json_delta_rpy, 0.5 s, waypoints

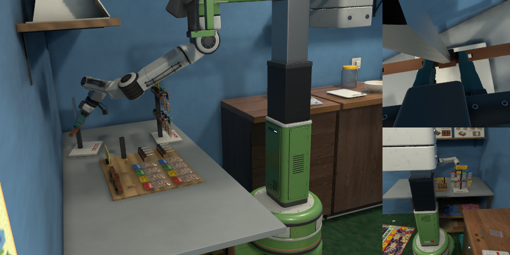R 895 -409 949, 58 -16 -80, -27 -96 0, 38. Base. Camera 899 1550 1459, -29 -91 -29, -95 31 -6

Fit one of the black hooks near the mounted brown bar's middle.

{"arm": {"position": {"x": -44.3, "y": 25.2, "z": 30.0}}, "base": {"forward": 0.2, "left": 0.0, "turn_left": 0.0}}
